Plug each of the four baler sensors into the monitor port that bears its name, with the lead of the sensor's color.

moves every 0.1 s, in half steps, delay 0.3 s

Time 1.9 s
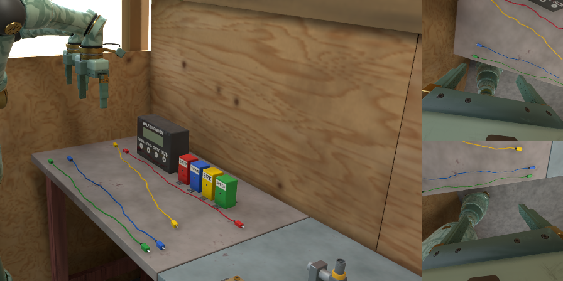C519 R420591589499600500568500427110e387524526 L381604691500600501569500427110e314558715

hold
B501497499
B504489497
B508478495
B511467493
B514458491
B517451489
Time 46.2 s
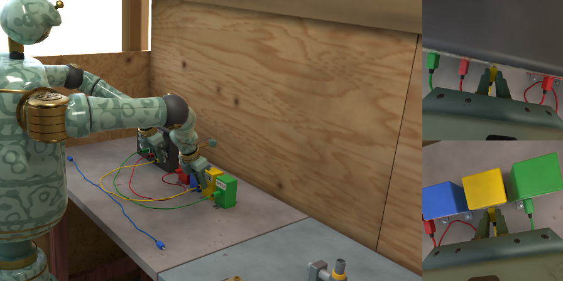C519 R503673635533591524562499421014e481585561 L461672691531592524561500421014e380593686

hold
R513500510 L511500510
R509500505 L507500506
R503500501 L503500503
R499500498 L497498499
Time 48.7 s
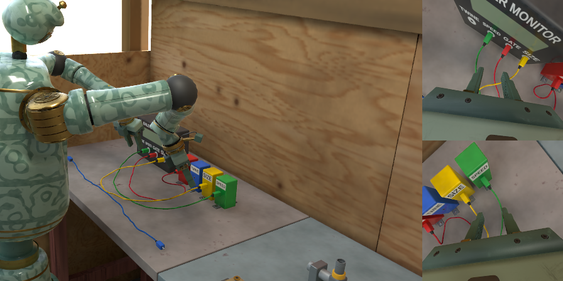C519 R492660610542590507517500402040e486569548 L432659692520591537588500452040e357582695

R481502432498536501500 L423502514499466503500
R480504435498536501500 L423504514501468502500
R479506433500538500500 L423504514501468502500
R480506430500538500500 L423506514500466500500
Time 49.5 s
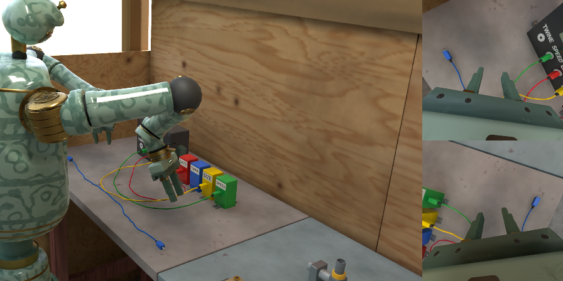C519 R483661580540590484463500407040e489569536 L399660699500591541600500500040e335581697

R484516433498536501500 L426514515501466502500
R482518434500536500500 L428518514500466500500
R483522436500536500500 L428522514500468500500
R485524446500532500500 L438524512501472502500
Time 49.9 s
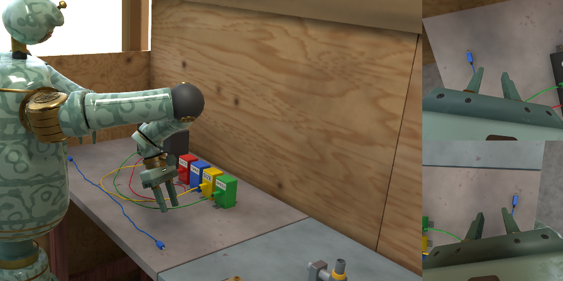C519 R479664566534590474439500421040e491572528 L383663703489591540597500525040e323583695

R490526458500526500500 L456526509501480502500
R496522476500516500500 L478520505500488500500
R498510490 L492508501
hold
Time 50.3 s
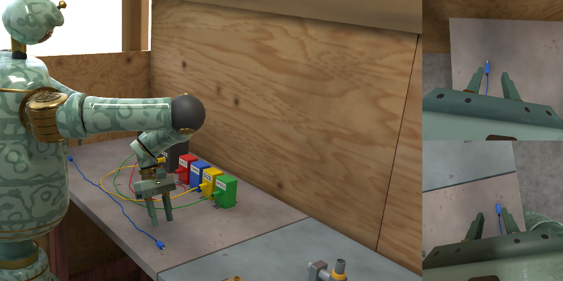C519 R476668553526591467421500439040e492577520 L369668706480591537589501546040e316585693

hold
hold
R500516500500498500495 L500516500502500499495
R500534500500498500489 L500534500502500499490
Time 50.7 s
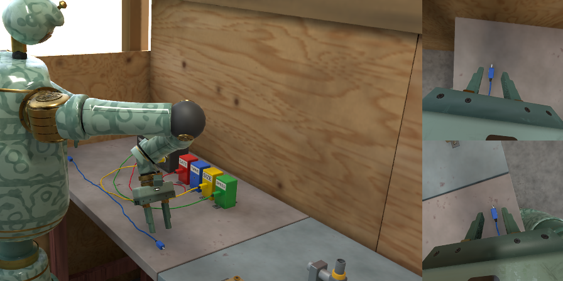C519 R475671551525591465418500443040e492578519 L367670706479591536587500549040e315585692

R500544500 L500548500
R500548500501498502500 L502550499e517526504
R499540498 L502542499
R499526498500500500500 L499528498
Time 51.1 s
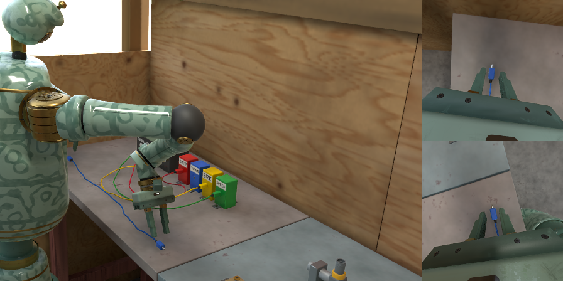C519 R475678552525591466419500442029e492582521 L367678707479591537587500549030e318587693

R500512500 L499512498
R500504500
hold
R497500499500500500471 L500498500500500500470
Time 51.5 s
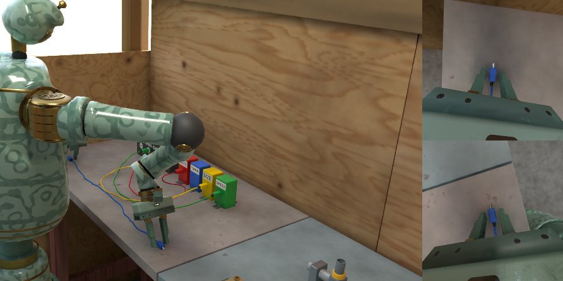C519 R475683551524591465419500442029e491587523 L367683706479591537587500549030e321591694

hold
R500498500 L500500500
hold
hold
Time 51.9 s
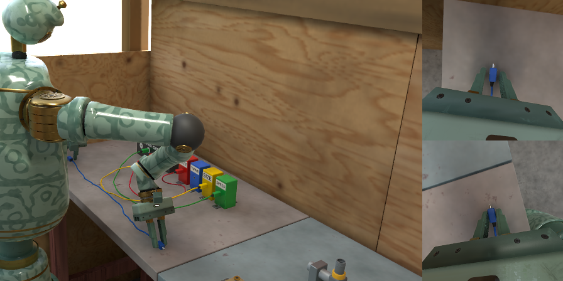C519 R475683551524591465419500442014e491587523 L367683706479591537587500549014e320591694

hold
R499482512500494500500 L504484500500504500500
R499466527500488500500 L514468502500510500500
R497462547500478500500 L524464505500520500500
R497468563500468500500 L535468504500528500500
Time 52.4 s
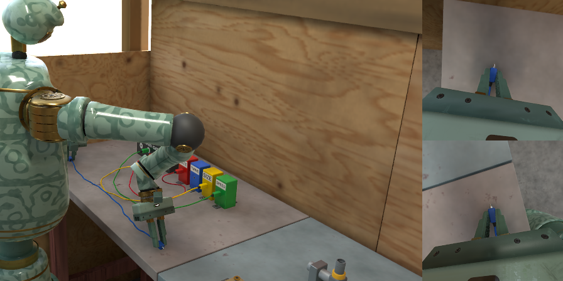C519 R475682552525591466420500440014e492586524 L368682706480591537588500548014e320590694

R496476571500464500500 L543474507500532500500
R497482573500464500500 L545480509500532500500
R497484573502464499500 L547484508502532499500
R497486573502464499500 L547486508502532499500
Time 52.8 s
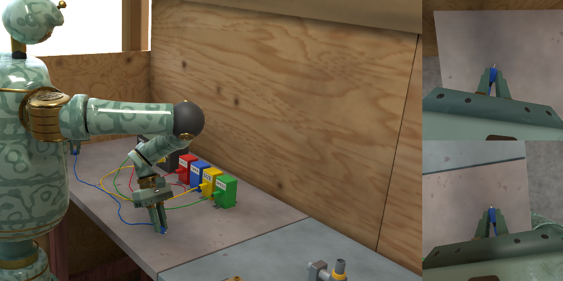C519 R475675565532591472434499425014e491580533 L375675707487591540595500530014e320588694

R498490575502464499500 L547488508500532500500
R499492577501464502500 L549490507500532500500
R500492574500464500500 L549492507499532498500
R500492574502464499500 L549492507499532498500e518490505
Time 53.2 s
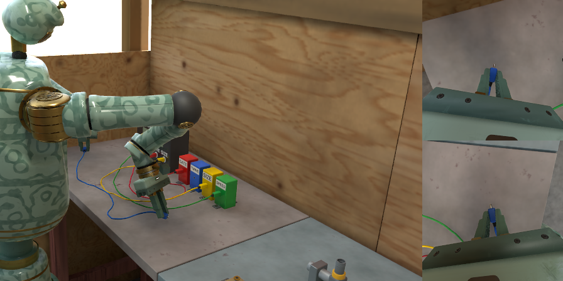C519 R475672583539591483460500408014e488577545 L386672709498590543600500504014e324588695

R500494574502464499500 L547494508500532500500
R500496574500464500500 L548494510500532500500
R503496575500464500500 L548496510500532500500
R503496575503464501500 L548496510502532499500
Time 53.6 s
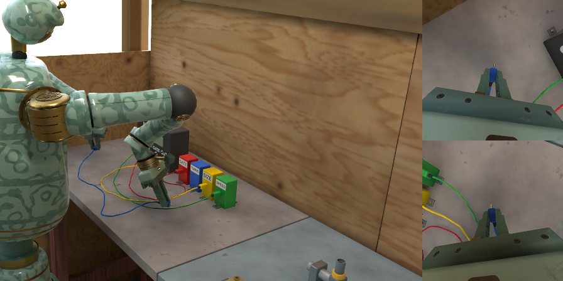C519 R475671597542591493483500401014e484576554 L396671711507591542598500482014e328587696

R502498574503464501500 L547498508502532499500
R504500575502462499500 L548498510499532498500
R506500574502464499500 L549498511499532498500
R506500574502464499500 L549500511500532500500
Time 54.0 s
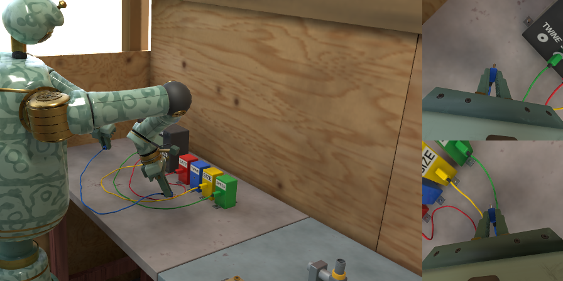C519 R476671614542591504510500401014e481576561 L406670713517590539591501459014e333588696

R508500573500464500500 L546502510500532500500
R512502573500464500500 L547502512500532500500
R516504572502464499500 L548502514500532500500
R519506568502466499500 L546504515502532499500
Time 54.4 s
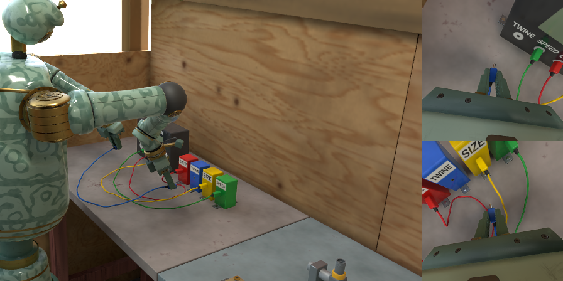C519 R478671632539591516540500408014e477578567 L418671715527591533577500436014e338588697

R522508556502472499500 L538506516501524497500
R522506541502482499500 L530506513499514498500
R513504520 L517502508500506500500e520498500
R504500505500498500500 L505500502
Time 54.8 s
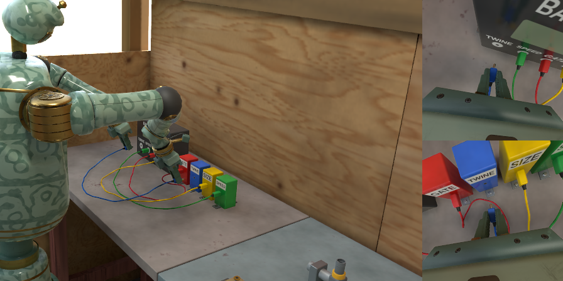C519 R482673645534591525558500419014e474583571 L427672718533591527564500423014e344590697

hold
hold
hold
hold
